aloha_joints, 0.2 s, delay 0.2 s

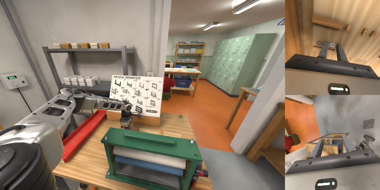R joints 105 93 -72 136 94 -93 -76, 338 -340 329, 48 0 -88, -77 -48 -42, 61. L joints 85 63 -114 74 96 -62 -53, 456 449 17, 0 0 -100, -90 -44 0, 27. Torso joints 469. Base. Head 37 25. Camera 113 56 536, 72 55 -42, 61 -79 0
[1.478, 1.091, -1.991, 1.298, 1.671, -1.076, -0.927, 0.24, 1.840, 1.631, -1.249, 2.375, 1.645, -1.624, -1.321, 0.56, 0.469, 0.000, 0.000, 0.000, 0.654, 0.431]

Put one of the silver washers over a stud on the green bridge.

[1.475, 1.089, -1.992, 1.295, 1.672, -1.073, -0.928, 0.12, 1.840, 1.629, -1.249, 2.374, 1.645, -1.625, -1.320, 0.56, 0.469, 0.000, 0.000, 0.000, 0.652, 0.431]
